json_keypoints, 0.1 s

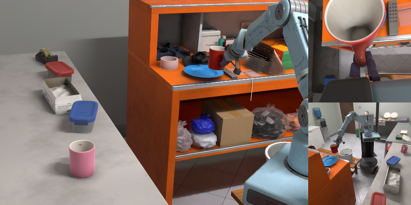R 640 -459 1010, 62 -27 -73, -40 -92 0, 14. Base. Camera -235 1225 1601, 55 -74 -39, -79 -61 5
{"arm": {"points": [565.0, -425.9, 1097.8, 646.7, -443.4, 1010.0, 633.1, -474.2, 1010.0]}, "base": [0.0, 0.0, 0.000]}

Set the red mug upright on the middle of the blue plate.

{"arm": {"points": [608.7, -435.5, 1090.6, 685.1, -468.5, 1003.6, 675.0, -485.9, 1003.6]}}
